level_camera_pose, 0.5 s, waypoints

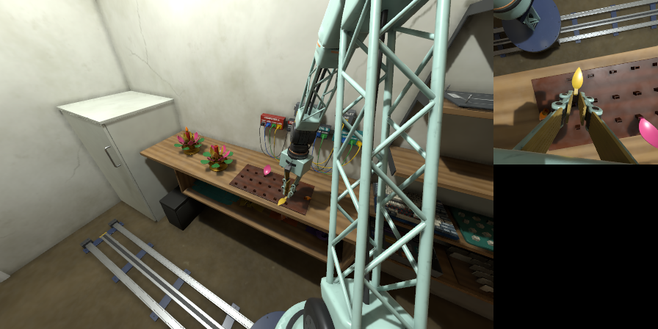R 218 633 608, -1 100 1, -68 -2 73, 16. Base. Head -20 37. Camera 682, 0 60 80, 100 0 0
R555658402499600501432498573016 B500500500 E500500

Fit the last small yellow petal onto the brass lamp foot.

R555663402499600501432498573016
